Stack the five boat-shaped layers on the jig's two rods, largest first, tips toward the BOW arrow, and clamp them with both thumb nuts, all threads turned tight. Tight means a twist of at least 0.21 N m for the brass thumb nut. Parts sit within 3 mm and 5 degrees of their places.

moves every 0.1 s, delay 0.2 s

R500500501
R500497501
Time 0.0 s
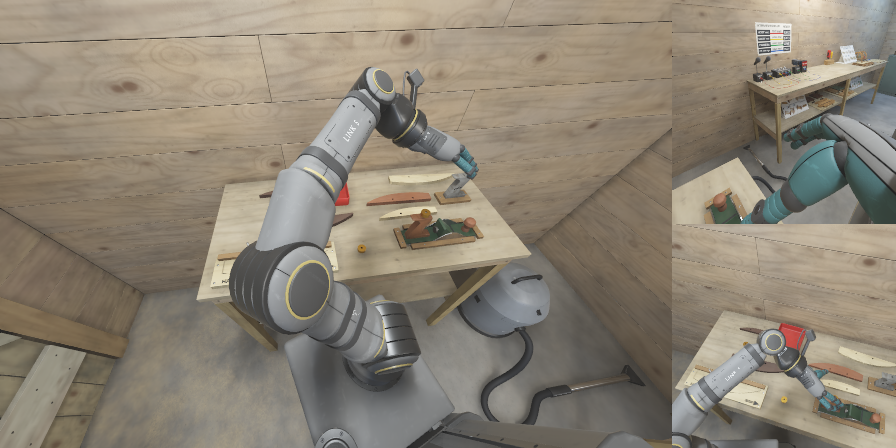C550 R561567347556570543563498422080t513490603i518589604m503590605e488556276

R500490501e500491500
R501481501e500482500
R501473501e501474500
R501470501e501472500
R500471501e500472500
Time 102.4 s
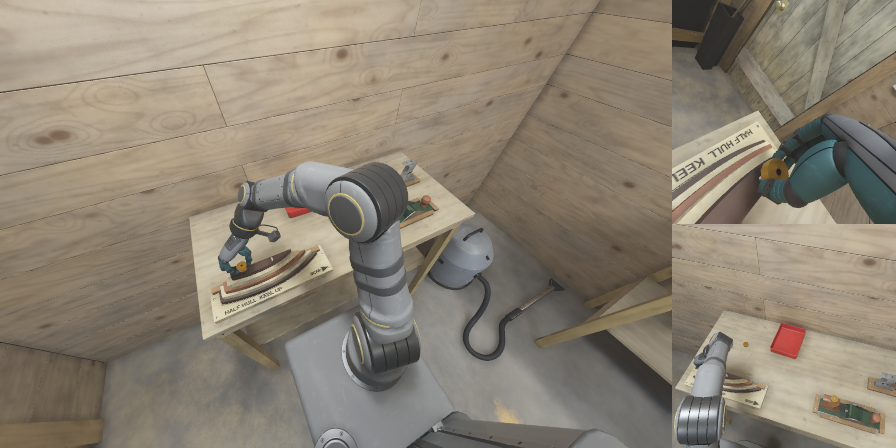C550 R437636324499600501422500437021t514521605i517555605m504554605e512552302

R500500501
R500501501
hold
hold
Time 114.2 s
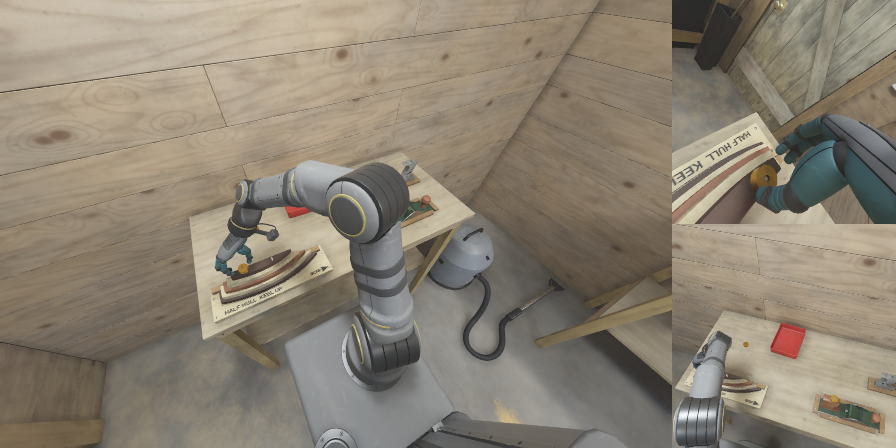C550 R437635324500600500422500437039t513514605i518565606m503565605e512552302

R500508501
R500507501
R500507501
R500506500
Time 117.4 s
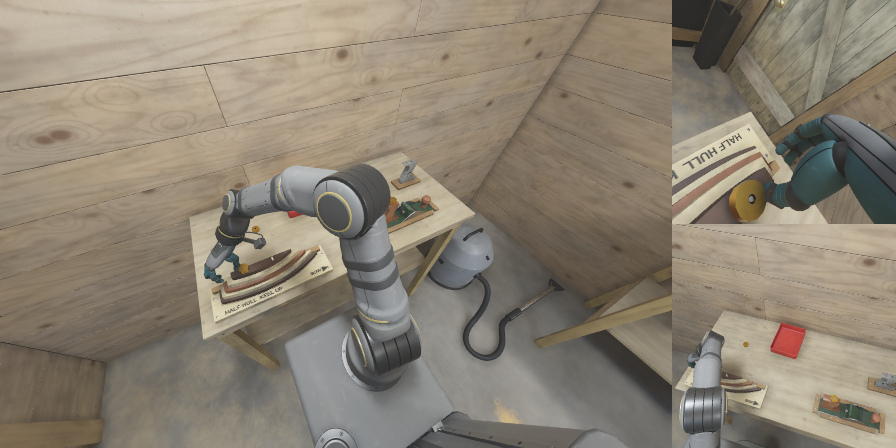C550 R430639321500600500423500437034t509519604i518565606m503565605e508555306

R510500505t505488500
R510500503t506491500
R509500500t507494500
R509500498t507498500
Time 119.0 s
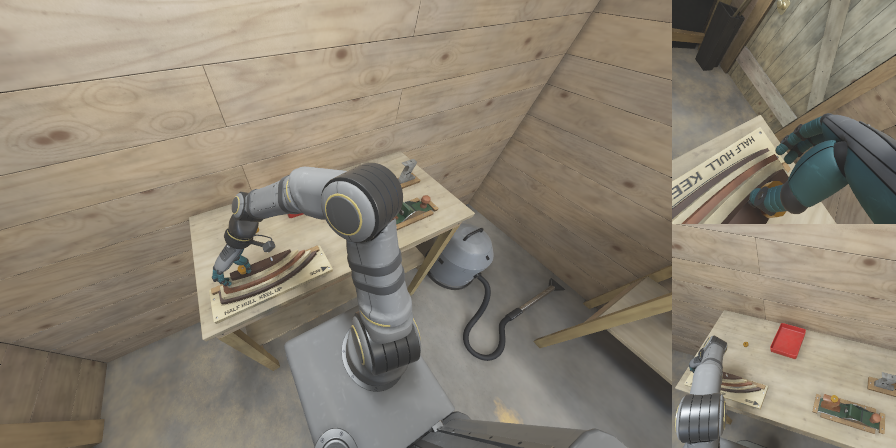C550 R434639318500600500422500437041t518512605i518565606m503565605e510553303

R491500501t494507499
R491500503t492505499
R492500505t492501499
R493500506t492497499
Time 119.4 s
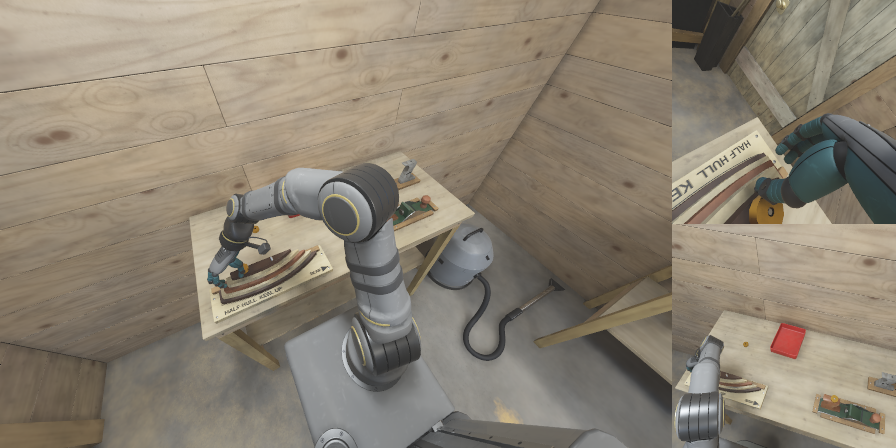C550 R431639317500600500422500437030t516523604i518565606m503565605e509553304

R495500508t493494500
R497500509t494492501
R498500510t495490501
R500500510t497489501
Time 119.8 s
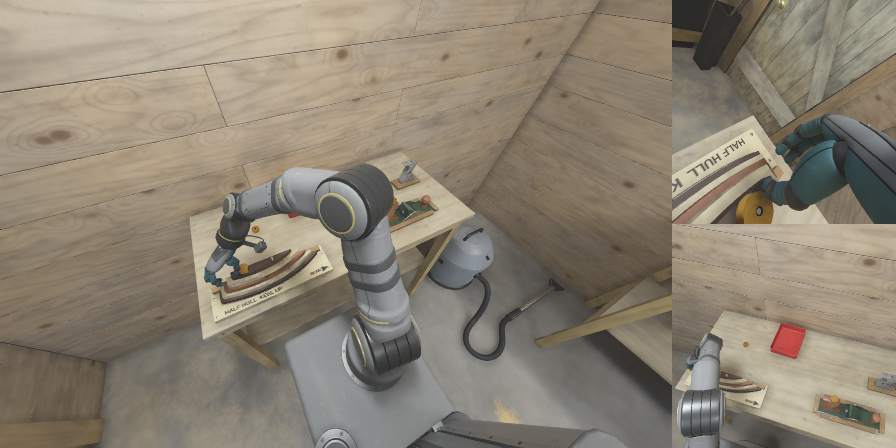C550 R430639319500600500423500437030t511523603i518565606m503565605e508554305

R502500510t498488501
R505501510t500488501
R506501509t502487501
R508501507t504488501
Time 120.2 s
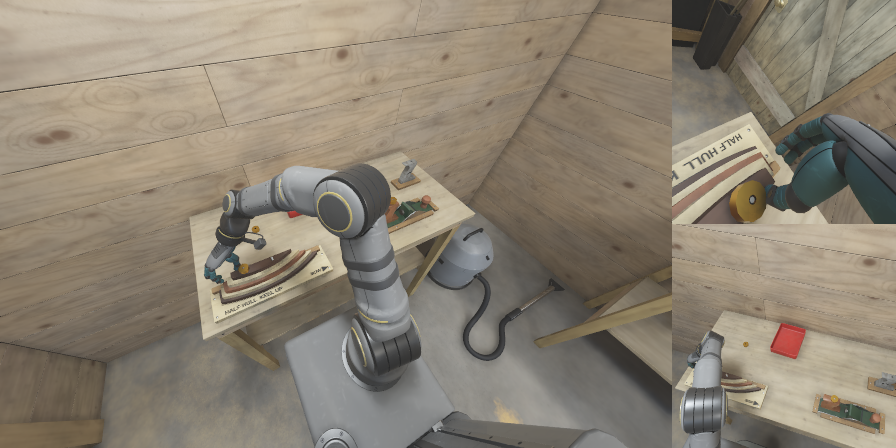C550 R429639321500600500423500437035t507518604i518565606m503565605e508555306

R509500505t506491500
R509500504t506494500
R509499501t507497500
R509499499t507500500
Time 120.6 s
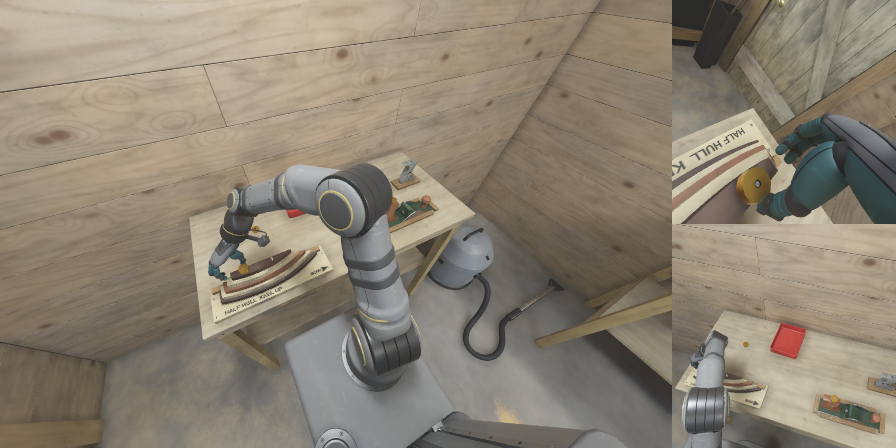C550 R431639323500600500423500437045t508508604i518565606m503565605e509555306

R508499497t506502500
R508500496t506504501
R506500495t504506501
R504500494t503507500
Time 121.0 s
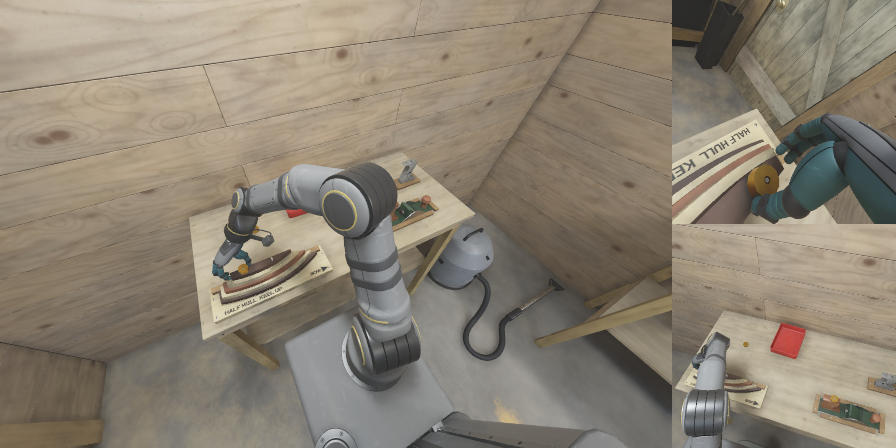C550 R434639322500600500423500437047t514506604i518565606m503565605e510554305

R503500492t502508500
R501499492t502509500
R499499491t501510500
R497499492t501511499
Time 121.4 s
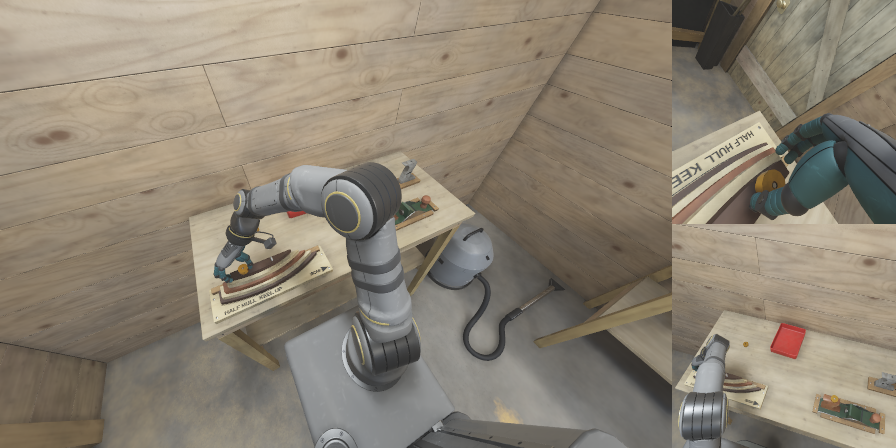C550 R435640320500600500423500437045t515507605i518565606m503565605e511553303

R495499492t499512499
R493499494t498512499
R491499496t496512499
R491500498t495509499
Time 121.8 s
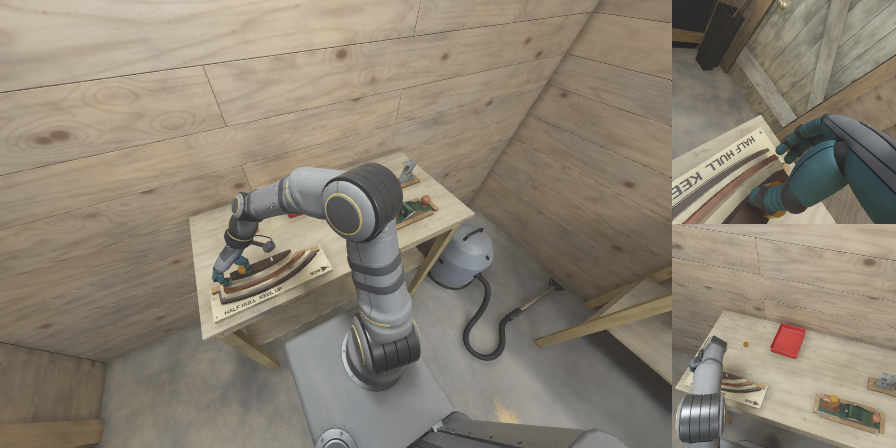C550 R434639318500600500423500437040t518513605i518565606m503565605e510553303

R491500501t494507499
R491500503t492503499
R492500505t492499500
R494500506t493496500
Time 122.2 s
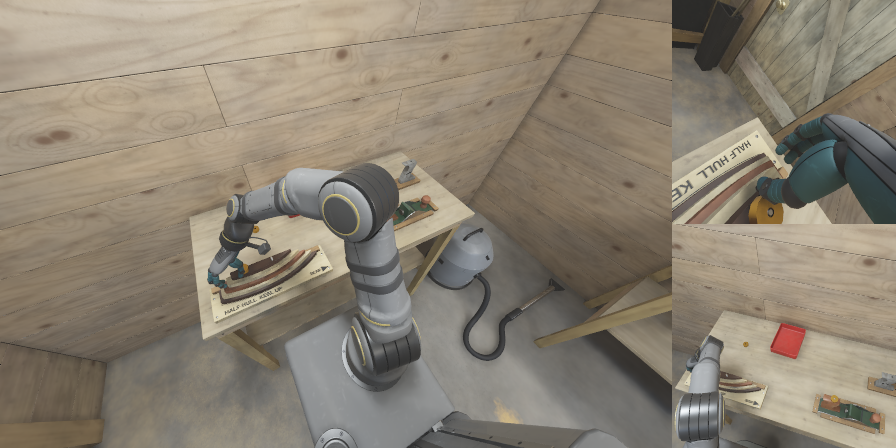C550 R431639317500600500422500437030t515523603i518565606m503565605e509553304

R496500505t494494500
Rt495492500
Rt496490501
Rt496489501
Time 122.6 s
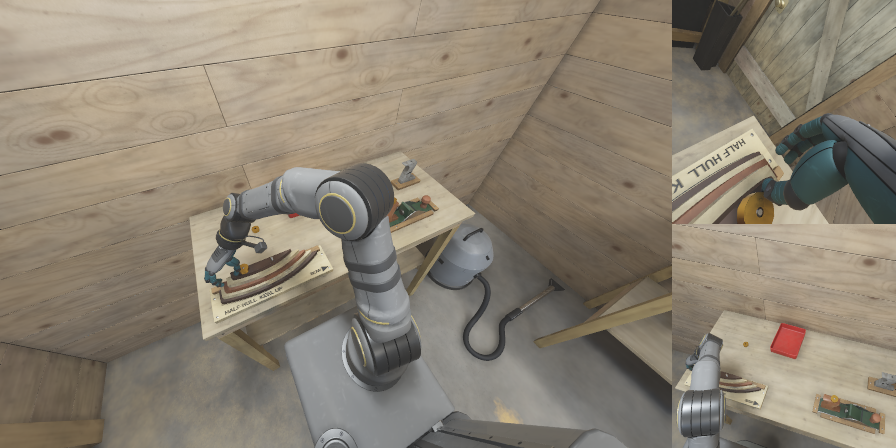C550 R430639318500600500423500437031t511522603i518565606m503565605e508554305

Rt497488501
Rt498487501
Rt498486501
R501500506t499485501
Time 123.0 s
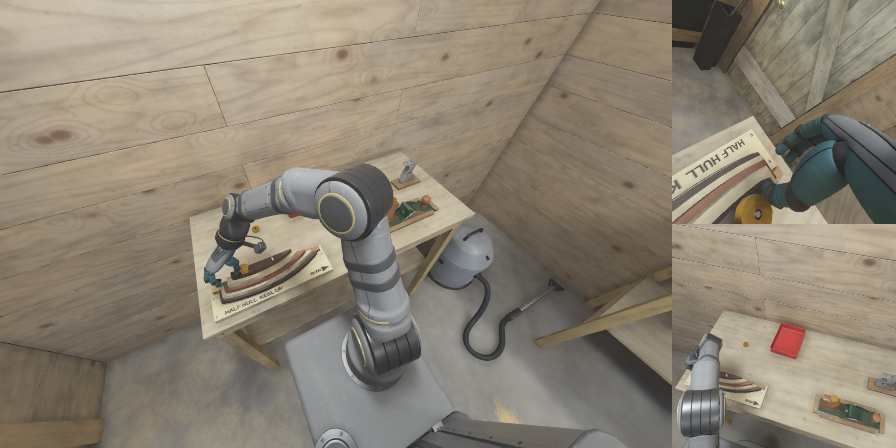C550 R430639318500600500423500437033t511520604i518565606m503565605e509554305

R501500508t499484500
R501500511t500484500
R502500512t499483500
R503500512t500481500
